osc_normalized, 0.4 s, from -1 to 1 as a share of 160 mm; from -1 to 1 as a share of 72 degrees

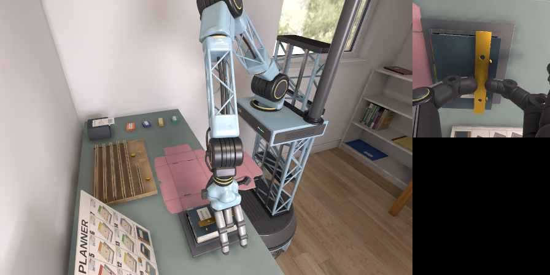R 498 439 81, -1 0 -100, -2 100 0, 10, tips 0 -18 157, 30 110 168, 0 15 160, -30 110 168. Base. Camera 728 865 717, -31 -78 -55, -94 35 3

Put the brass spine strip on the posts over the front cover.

[0.005, 0.015, -0.011, -0.001, 0.001, -0.003, 1.00, 0.000, 0.000, 0.000, 0.000, 0.000, 0.000, 0.000, 0.000, 0.000, 0.000, 0.000, 0.000, 0.000, 0.000, 0.000]
